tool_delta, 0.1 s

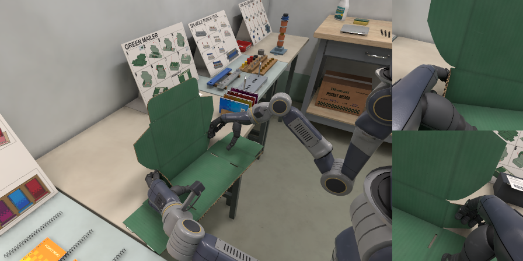R 85 561 714, -41 88 -23, -79 -22 57, 61, tips 14 9 124, 21 85 125, 4 84 125, -13 86 122, -28 88 110. L -68 580 537, 23 50 83, 88 25 -39, 96, tips 23 10 123, 23 -108 123, 6 -106 125, -10 -40 66, -21 -39 59. Base. Camera 1402, 0 59 81, 100 0 0

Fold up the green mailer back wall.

R501500501500500500501t501501500i500499500m501502500r500500500l500499500 L497503505500499502491t490497500i501505502m500501500r501500500l500500501
